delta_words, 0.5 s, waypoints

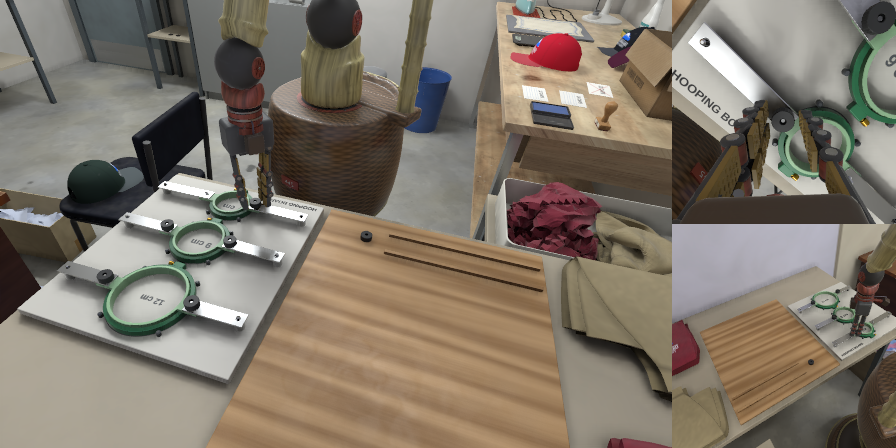R -154 498 679, 0 100 -1, -86 0 -51, 33. Base. Camera 559, 3 64 77, 100 -4 0

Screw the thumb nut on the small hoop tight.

R right 1 near 1 ccw 68 B500500500
